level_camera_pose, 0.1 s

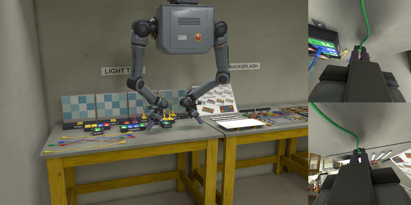R 361 548 1763, 62 77 14, -22 0 98, 12. L -51 552 1637, -55 80 -25, 42 0 -91, 12. Base. Camera 595, 0 21 98, 100 2 0
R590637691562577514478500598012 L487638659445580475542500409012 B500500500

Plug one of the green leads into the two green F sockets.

R583630692550586507487500599000 L485631663460588474555500416000
